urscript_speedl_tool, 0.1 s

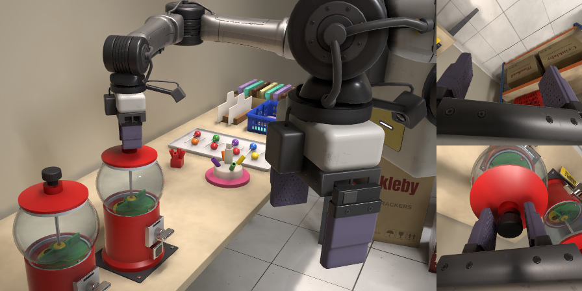R -169 362 914, 1 100 0, 30 0 -95, 40. L 96 223 379, 0 100 0, 30 0 -95, 94. Base. Camera 649, 1 38 93, 100 -4 0

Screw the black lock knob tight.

speedl(in_tool([-0.004, -0.002, 0.001, 0.00, 0.00, -0.03]), a=5) # right
rq_move(189) # right
speedl(in_tool([0.000, 0.000, 0.000, 0.00, 0.00, 0.00]), a=5) # left
rq_move(0) # left
set_base([0.000, 0.000, 0.00])
